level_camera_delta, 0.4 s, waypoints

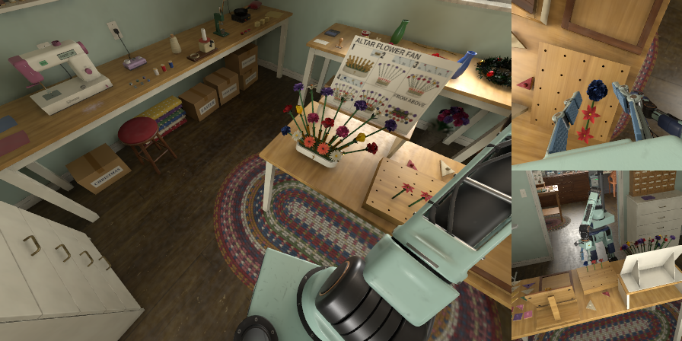R 708 611 289, 12 99 -2, -8 -1 -100, 72. Base. Camera 787, 0 82 57, 100 0 0

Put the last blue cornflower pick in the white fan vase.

R499523500500500500500 B500500500
